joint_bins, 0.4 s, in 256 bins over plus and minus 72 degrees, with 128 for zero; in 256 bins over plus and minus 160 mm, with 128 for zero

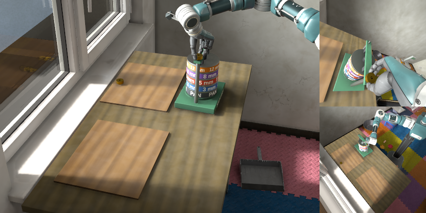R joints 111 65 -118 86 83 -114 152, 460 -467 258, 0 0 -100, -71 -70 0, 26, tips 14 24 124, 24 65 125, 6 65 125, -10 43 56, -22 42 51. Torso joints 768. Base. Camera 745 1153 1052, -7 -84 -54, -100 8 0

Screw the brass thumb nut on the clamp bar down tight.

129 125 124 121 138 127 139 31 128 128 128 128 128 128 128 128 128 128 128 128 128 128 128 128 128 128 128
